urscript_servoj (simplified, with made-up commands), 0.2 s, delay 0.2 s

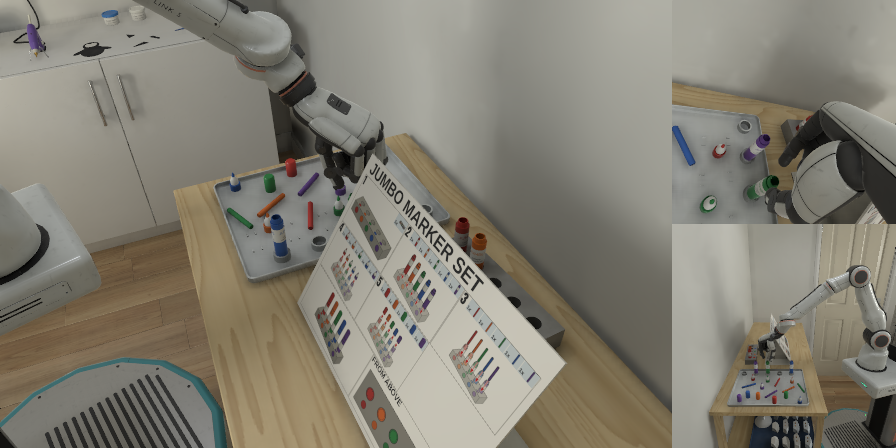R joints 18 20 110 -57 31 67, 631 -248 131, 0 0 -100, 61 -79 0, 20, tips 21 38 176, 22 96 178, 9 62 105, -14 57 94, -30 55 85. Torso joints 496. Base. Camera 130 -900 715, 44 63 -64, 79 -61 -6
servoj([0.3162, 0.3469, 1.9199, -0.9988, 0.5430, 1.1640])
rq_move(217)
set_thumb([0.021, 0.038, 0.176])
set_index([0.022, 0.096, 0.178])
set_middle([0.009, 0.062, 0.105])
set_ring([-0.014, 0.057, 0.094])
set_little([-0.030, 0.055, 0.085])
set_torso([0.496])
set_base([0.000, 0.000, 0.0000])

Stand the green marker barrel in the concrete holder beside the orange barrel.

servoj([0.3212, 0.3972, 1.9412, -1.1015, 0.4892, 1.3038])
rq_move(218)
set_thumb([0.022, 0.037, 0.176])
set_index([0.021, 0.095, 0.178])
set_middle([0.008, 0.062, 0.105])
set_base([0.000, 0.000, -0.0001])
